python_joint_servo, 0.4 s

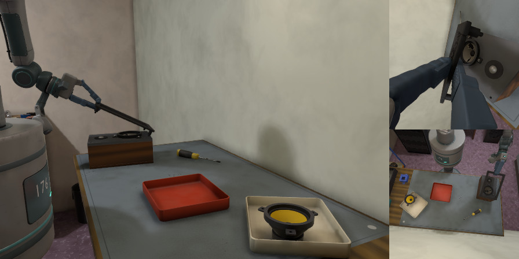R joints -93 44 115 -84 62 66, 226 513 1015, 87 11 -48, -47 -6 -88, 6. Torso joints 280. Base. Camera 365 -644 1140, 18 96 -19, 98 -19 -2
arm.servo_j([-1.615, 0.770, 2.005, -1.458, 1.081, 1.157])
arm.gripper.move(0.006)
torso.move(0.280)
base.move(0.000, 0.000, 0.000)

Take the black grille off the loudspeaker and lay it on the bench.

arm.servo_j([-1.623, 0.764, 2.146, -1.544, 1.173, 1.321])
arm.gripper.move(0.000)
